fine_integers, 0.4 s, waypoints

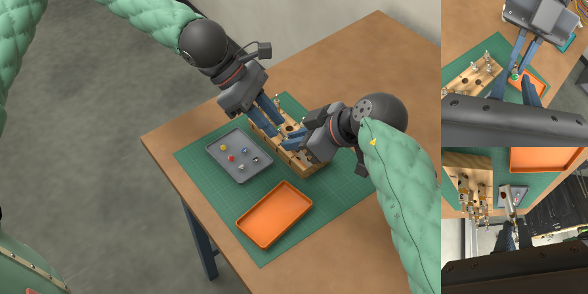R 684 61 147, -38 64 -67, -86 -52 0, 13. L 665 92 177, 35 -57 -74, -77 -63 12, 28. Camera 365 -438 869, 21 60 -77, 89 -45 -11
68446,6110,14670,-22238,12530,9904,1316,66548,9212,17683,23791,-10597,8281,2792

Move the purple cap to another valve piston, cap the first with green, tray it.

67584,5614,13849,-23358,11315,8744,14,64985,13652,20211,24125,-9148,7884,6430
